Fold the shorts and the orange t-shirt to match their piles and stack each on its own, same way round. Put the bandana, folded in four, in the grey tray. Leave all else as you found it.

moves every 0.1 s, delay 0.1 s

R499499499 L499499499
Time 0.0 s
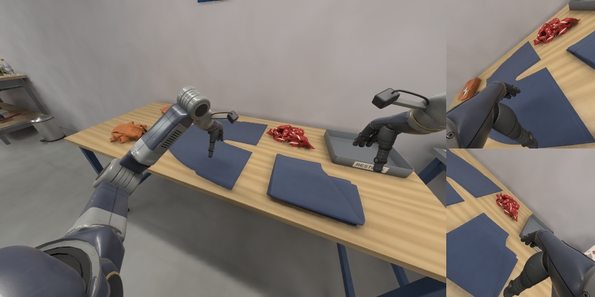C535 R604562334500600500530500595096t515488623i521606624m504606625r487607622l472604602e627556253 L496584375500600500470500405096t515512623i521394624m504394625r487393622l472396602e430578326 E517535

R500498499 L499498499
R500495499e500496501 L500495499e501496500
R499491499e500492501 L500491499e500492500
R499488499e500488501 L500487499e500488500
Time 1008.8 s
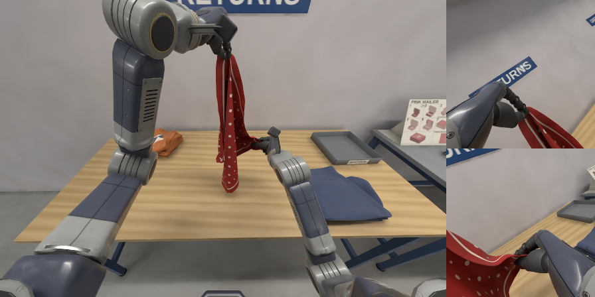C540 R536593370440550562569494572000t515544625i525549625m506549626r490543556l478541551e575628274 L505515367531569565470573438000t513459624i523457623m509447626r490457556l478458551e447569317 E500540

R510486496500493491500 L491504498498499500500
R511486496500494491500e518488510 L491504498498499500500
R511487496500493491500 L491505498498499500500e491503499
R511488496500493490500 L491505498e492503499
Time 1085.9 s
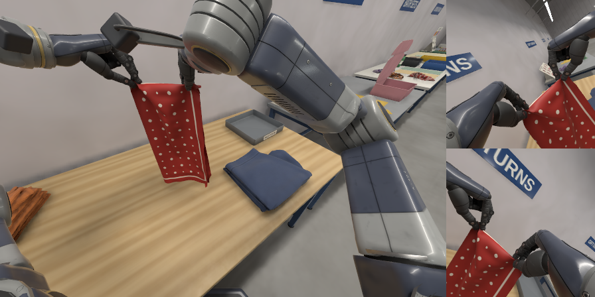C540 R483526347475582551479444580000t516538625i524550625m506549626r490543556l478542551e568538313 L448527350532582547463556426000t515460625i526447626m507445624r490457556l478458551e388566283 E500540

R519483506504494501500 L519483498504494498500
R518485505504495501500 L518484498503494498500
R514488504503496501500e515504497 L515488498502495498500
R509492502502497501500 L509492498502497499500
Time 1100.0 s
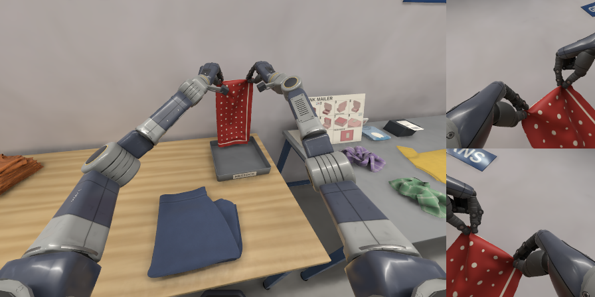C540 R534549435459555573480417552000t516538625i523549625m506549626r490543556l478542551e571574315 L499550428528556578486583446000t514459625i525448626m507443625r490457556l478458551e435568315 E500540

hold
hold
hold
hold
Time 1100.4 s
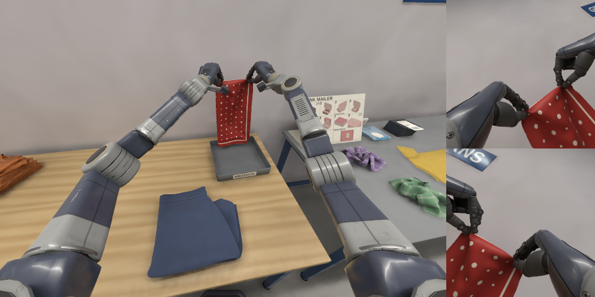C540 R534549435459555573480417552000t516538625i523549625m506549626r490543556l478542551e571574315 L499550428528556578486583446000t514459625i525448626m507443625r490457556l478458551e435568315 E500540

hold
hold
hold
R499501495499500500500 L499502496499500500500
R499505492498500500500 L499505493498500500500
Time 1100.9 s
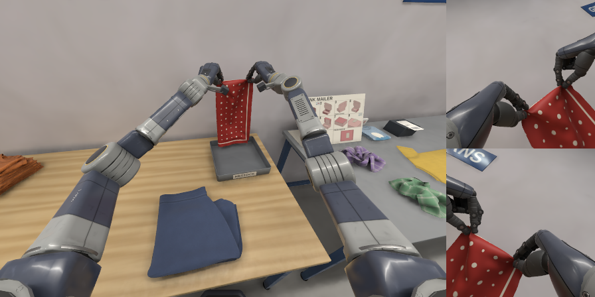C540 R534550435459556573480417552000t516538625i523549625m506549626r490543556l478542551e571574315 L499550428528556578486583446000t514459625i525448626m507443625r490457556l478458551e435568315 E500540

R499509489497499499500 L499509490497499501500
R498511487496499498500 L500511488496499501500
R499512486496499498500 L500512486496499501500
R500512486496499499500e513507495 L500512486496499501500
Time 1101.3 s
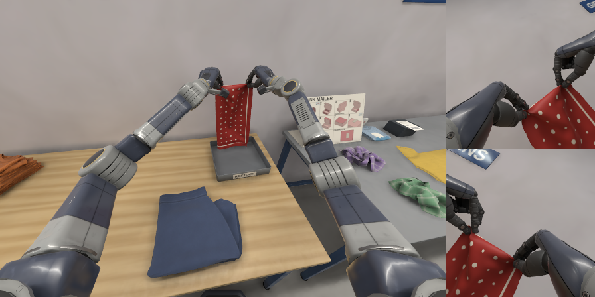C540 R534554431460560569478420556000t516538625i523549625m506549626r490543556l478542551e575577313 L499554424527560575486580441000t514459625i525448626m507444625r490457556l478458551e432570314 E500540

R501511485496499499500 L501511486497499501500e494504498
R502510484497499499500 L503511485497499501500
R502509484497499499500 L503510485497499501500
R503510485497499499500 L503510485497500501500
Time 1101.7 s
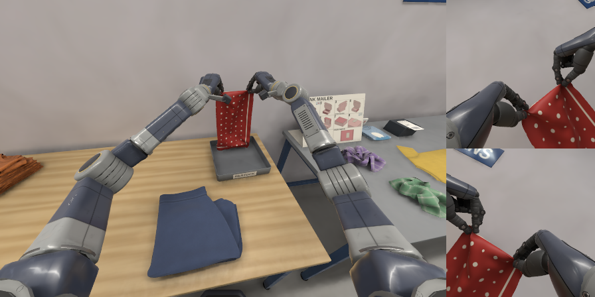C540 R534559425460564566476424560000t516538625i523549625m506549626r490543556l478542551e582581310 L500559418525564573486577437000t514460625i525448626m507444625r490457556l478458551e429573313 E500540

R503510485497499499500 L503510485496500501500
R502510484497499499500 L503511485496499501500
R502509485498499499500 L503510485497499500500
R503511485498498498500 L503510485498499500500
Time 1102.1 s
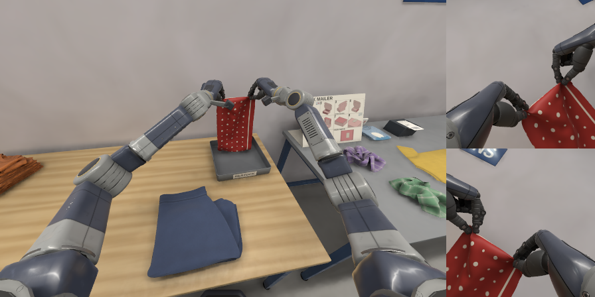C540 R536564419460567562474427563000t516538625i523550625m506549626r490543556l478542551e586585307 L501564412523568570486573433000t514460625i525448626m507444625r490457556l478458551e428576312 E500540

R503511485498498499500 L503511486498499501500
R502511485497498499500 L503511486497499501500
R502511486 L503511486
R502511486498499499500 L502511486498499500500
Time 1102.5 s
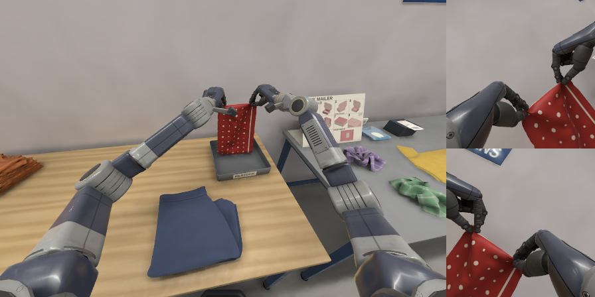C540 R537569413460570559471429565000t516538625i523550625m506549626r490543556l478542551e589590304 L502569406522570568486571431000t514460625i525448626m507444625r490457556l478458551e427580311 E500540

R502511486498498499500 L502512486497499500500e498504498
R502511486498498499500 L502512486497499501500
R502512486497499499500 L503512486497500501500
R502512487497499499500 L503512487497500501500
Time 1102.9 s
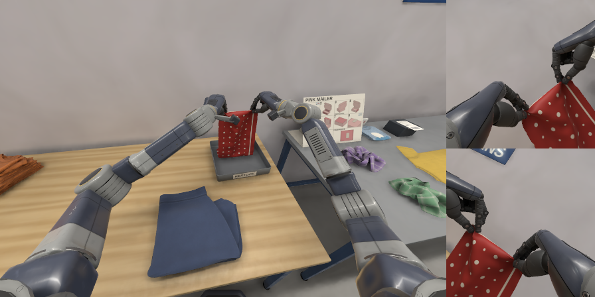C540 R538575408460572556469432566000t516538625i523550625m506549626r490543556l478542551e592595300 L504575401521573565487568428000t514460625i525448626m507444625r490457556l478458551e426583310 E500540

R502512487498499499500 L502512487
R502512487498499498500 L502513487498500500500
R501512487 L502514488497499500500
R501513488498500499500 L502513488
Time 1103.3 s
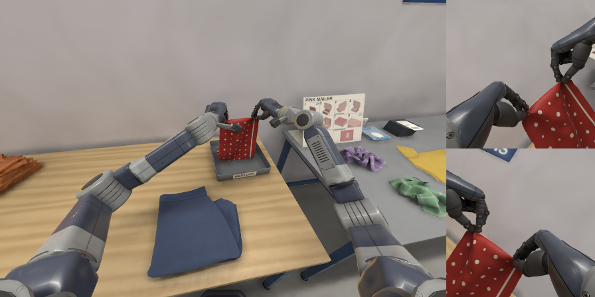C540 R539581402461575553467434568000t516538625i523550625m506549626r490543556l478542551e594599296 L505581395520575563487565426000t514460625i525448626m507444625r490457556l478458551e425587308 E500540

R501514488497500499500e504507492 L502513487498500501500
R502513488e505506492 L501513488498500501500
R502514488498500499500 L502514489498500500500
R502514489498500499500 L502514489498500500500e498506497
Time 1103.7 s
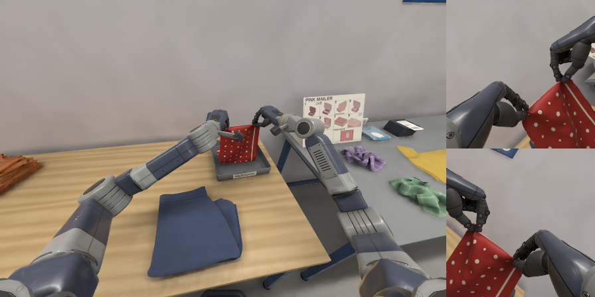C540 R540587398462577551467437570000t516538625i523550625m506549626r490543556l478542551e596603292 L506587391519577561486563424000t514460625i525448626m507444625r490457556l478458551e425590307 E500540

R501514490498499499500 L502514490497500501500
R501514490498499499500 L501515491
R501514491498500499500 L501515491498500500500
R500515492498500499500 L501515491497500500500
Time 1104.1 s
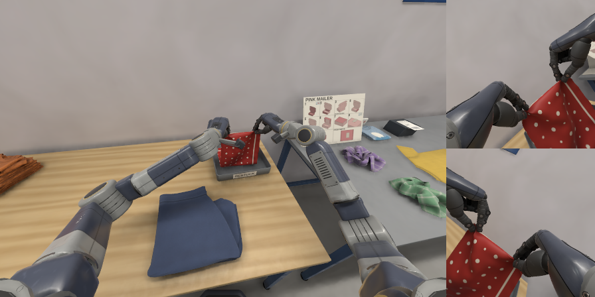C540 R541593393462579548465440572000t516538625i523550625m506549626r490543556l478542551e596606288 L507594387519579558486561422000t514460625i525448626m507444625r490457556l478458551e424593305 E500540

R500516492497500498500 L501515492497500501500
R501516492497500498500 L501516493497500501500
R501515493498500499500 L501516493
R501516494498500499500 L501516494498500500500e499505496
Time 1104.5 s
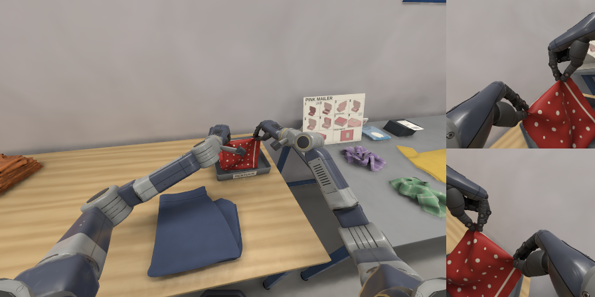C540 R542601390464582545464443574000t517538625i523550625m506549626r490543556l478542551e596610285 L507601384518582555486557419000t514460625i525448626m507444625r490457556l478458551e425597304 E500540

R500516494498500499500 L500517494497500500500
R500516494497500499500 L500516495497500501500
R500513496 L500514496
R500510497499500499500 L500510497498500500500
